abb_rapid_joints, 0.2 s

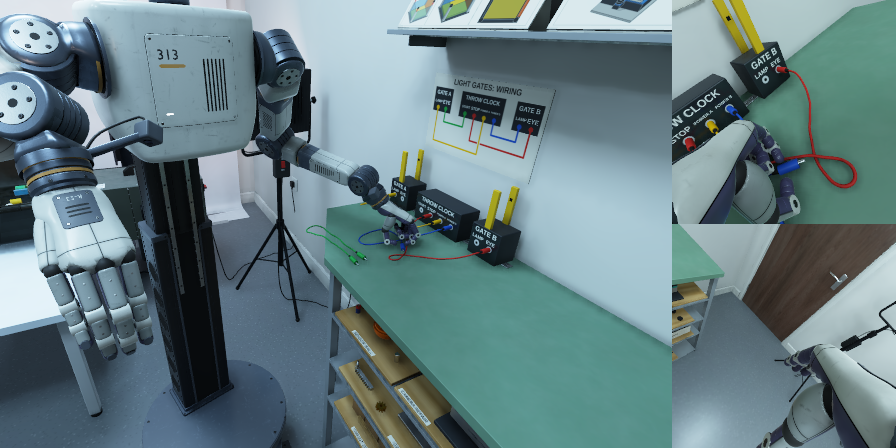R joints 40 65 -41 136 -134 85 -122, 456 -252 262, 0 0 -100, 100 0 0, 96, tips 15 -12 123, 21 106 124, 4 106 125, -13 107 122, -28 104 102. L joints -43 19 29 114 17 -40 46, 289 490 4, 24 -12 -96, -65 -76 -7, 11, tips 17 -29 106, 17 -65 108, 7 -44 74, -10 -40 66, -22 -39 59. Torso joints 842. Base. Camera 860 -307 546, -65 61 -45, 67 74 5
T_ROB_R: MoveAbsJ [39.7,65.2,-41.4,135.7,-134.4,84.6,-122.1], vmax, fine, tool0;
T_ROB_R: g_MoveTo 96.0;
T_ROB_R: Set_thumb [14.9,-12.0,123.1];
T_ROB_R: Set_index [21.1,105.6,124.2];
T_ROB_R: Set_middle [3.9,106.3,125.3];
T_ROB_R: Set_ring [-12.6,106.7,121.6];
T_ROB_R: Set_little [-28.2,104.4,102.2];
T_ROB_L: MoveAbsJ [-43.1,19.1,28.7,114.3,16.8,-39.7,46.2], vmax, fine, tool0;
T_ROB_L: g_MoveTo 10.6;
T_ROB_L: Set_thumb [17.4,-28.9,105.9];
T_ROB_L: Set_index [17.4,-65.2,107.9];
T_ROB_L: Set_middle [6.7,-43.8,74.1];
T_ROB_L: Set_ring [-10.0,-39.9,65.8];
T_ROB_L: Set_little [-21.7,-39.5,59.4];
Set_torso [842.0];
Set_base [0.0,0.0,0.0];

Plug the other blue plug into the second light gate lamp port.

T_ROB_R: MoveAbsJ [39.7,65.2,-41.4,135.6,-134.4,84.5,-122.1], vmax, fine, tool0;
T_ROB_L: MoveAbsJ [-42.6,18.8,28.2,113.1,16.4,-38.8,46.0], vmax, fine, tool0;
T_ROB_L: g_MoveTo 10.5;
T_ROB_L: Set_thumb [17.5,-28.9,105.9];
T_ROB_L: Set_index [17.5,-65.6,107.1];
T_ROB_L: Set_middle [6.6,-44.0,73.5];
T_ROB_L: Set_ring [-10.0,-39.8,65.8];
T_ROB_L: Set_little [-21.5,-39.5,59.2];
